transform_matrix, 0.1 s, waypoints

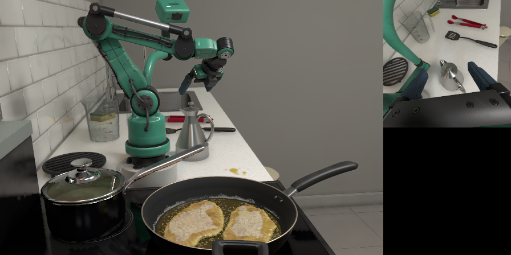R 111 149 203, -45 62 -64, 81 59 0, 76. Camera 202 -867 368, -10 96 -26, 99 10 -2
matrix: -0.380 0.807 -0.452 0.111 0.520 0.590 0.618 0.149 0.765 0.000 -0.644 0.203; gripper: 0.076

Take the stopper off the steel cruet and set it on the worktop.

matrix: -0.392 0.801 -0.453 0.105 0.516 0.599 0.613 0.158 0.762 0.007 -0.647 0.183; gripper: 0.046
